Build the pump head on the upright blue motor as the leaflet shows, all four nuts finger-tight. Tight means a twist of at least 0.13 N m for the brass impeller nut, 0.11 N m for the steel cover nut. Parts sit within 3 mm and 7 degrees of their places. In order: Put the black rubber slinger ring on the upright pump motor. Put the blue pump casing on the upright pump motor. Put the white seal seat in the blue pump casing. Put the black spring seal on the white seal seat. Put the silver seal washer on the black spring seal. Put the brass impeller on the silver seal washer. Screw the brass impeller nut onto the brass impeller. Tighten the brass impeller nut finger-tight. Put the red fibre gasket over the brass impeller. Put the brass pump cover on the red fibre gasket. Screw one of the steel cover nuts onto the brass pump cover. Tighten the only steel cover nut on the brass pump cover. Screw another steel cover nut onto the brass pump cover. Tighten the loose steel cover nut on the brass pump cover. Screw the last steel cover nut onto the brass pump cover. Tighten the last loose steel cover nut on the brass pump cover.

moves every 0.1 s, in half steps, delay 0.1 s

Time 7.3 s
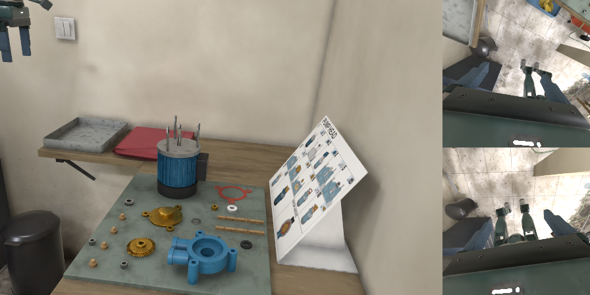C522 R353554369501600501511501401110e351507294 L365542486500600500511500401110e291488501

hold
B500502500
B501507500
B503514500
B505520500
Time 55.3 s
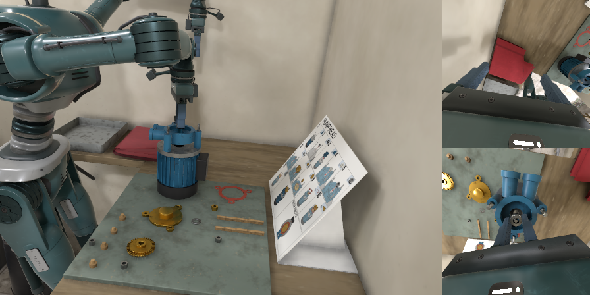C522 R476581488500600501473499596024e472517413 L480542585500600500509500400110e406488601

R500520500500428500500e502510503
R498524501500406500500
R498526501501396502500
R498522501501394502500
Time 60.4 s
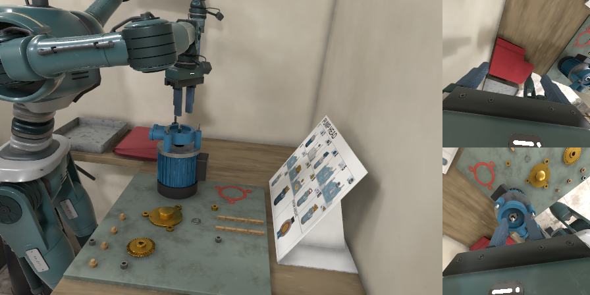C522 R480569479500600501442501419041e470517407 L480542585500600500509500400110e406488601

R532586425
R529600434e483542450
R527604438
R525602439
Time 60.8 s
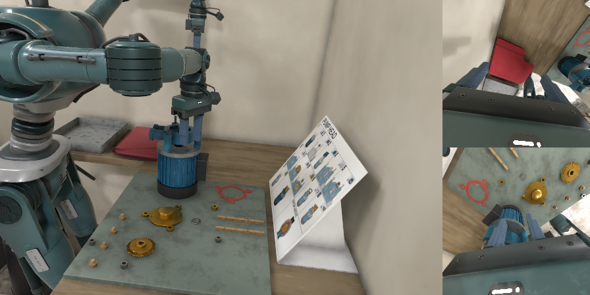C522 R486584465500600500442500419042e466525393 L480542585500600500509500400110e406488601

R524602438
R525602439
R521592447
R518580460
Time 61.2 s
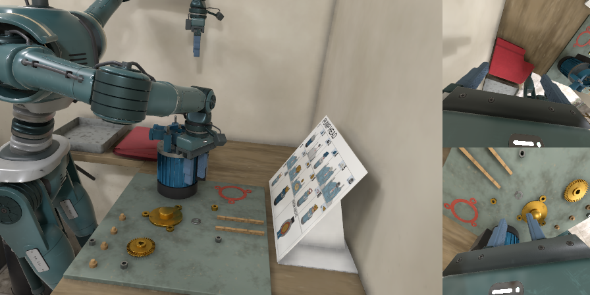C522 R492608451500600500442500419042e462535385 L480542585500600500509500400110e406488601

R511562475500498500500
R506546488
R504530495
R500520500
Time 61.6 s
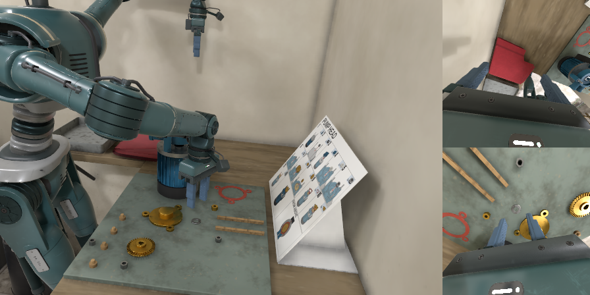C522 R494621447500600500443500418042e461541384 L480542585500600500509500400110e406488601

R500512500
R500508500
hold
hold
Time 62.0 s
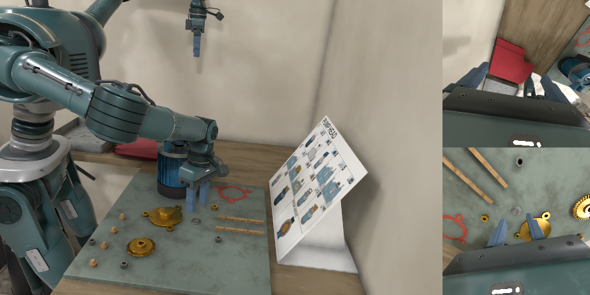C522 R494623446500600500443500418042e461543384 L480542585500600500509500400110e406488601

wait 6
R503500500
hold
hold
hold
R500518500
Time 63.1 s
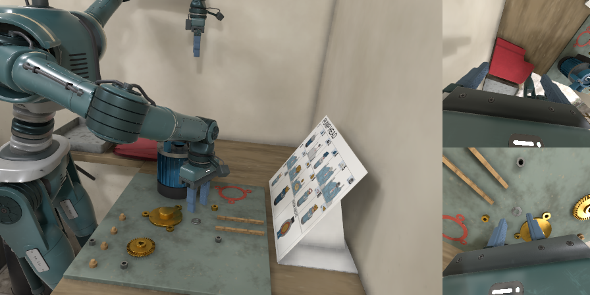C522 R495623446500600500443500418042e461543384 L480542585500600500509500400110e406488601

R500534500
R499546498
R502544499
R500536500
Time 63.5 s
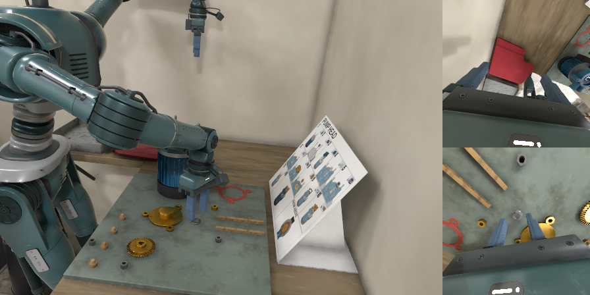C522 R495630446500600500443500418042e461546386 L480542585500600500509500400110e406488601

R500522500
R500512500
hold
hold
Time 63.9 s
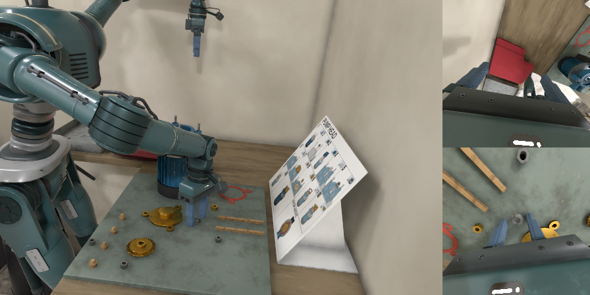C522 R495634446500600500443500418042e461548387 L480542585500600500509500400110e406488601

hold
R502502499500500500481
hold
R499502498
hold
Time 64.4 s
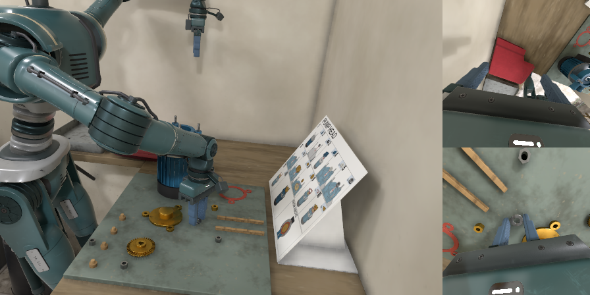C522 R495634447500600501443501418027e461548387 L480542585500600500509500400110e406488601

hold
hold
R499502498498500501495
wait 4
R500484500e503486500
R500462500
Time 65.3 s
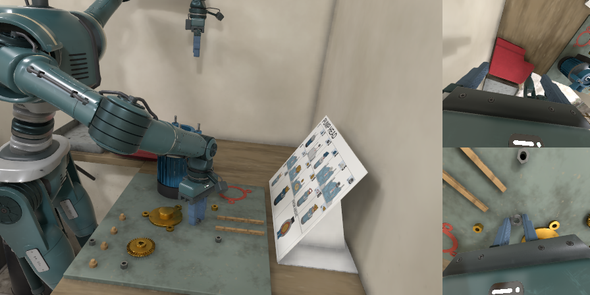C522 R495634446500600500443500418026e461548387 L480542585500600500509500400110e406488601

R500428507
R493406515
R489388525
R484384536
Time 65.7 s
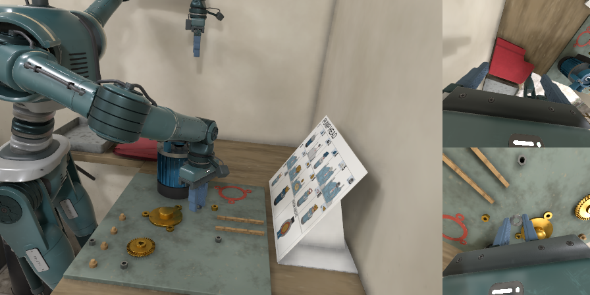C522 R494621448500600500443500418026e461542385 L480542585500600500509500400110e406488601

R479386550
R477390559500502500500e518446529 Le502500499
R474392563
R473394564
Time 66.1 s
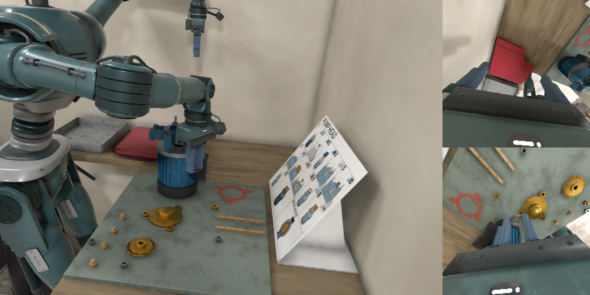C522 R490597457500600500442500418026e464531388 L480542585500600500509500400110e406488601

R469404570
R466416579
R463446584
R464476583
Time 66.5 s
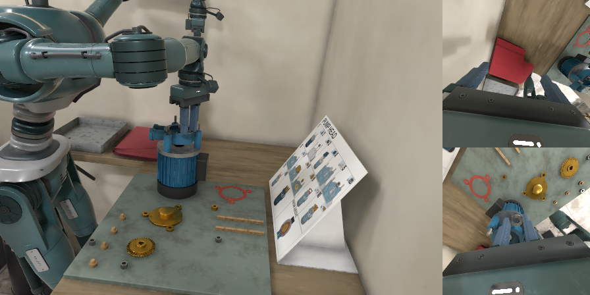C522 R483577472500600500442500418026e468521399 L480542585500600500509500400110e406488601

R470496567
R480506547e509494543
R489512525
R495514511
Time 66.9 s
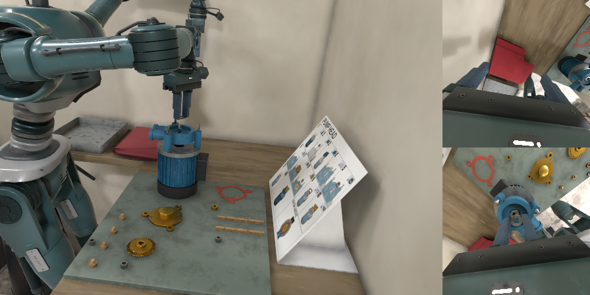C522 R477574486500600500442500419026e472519411 L480542585500600500509500400110e406488601

R498514504
R500510500
hold
hold
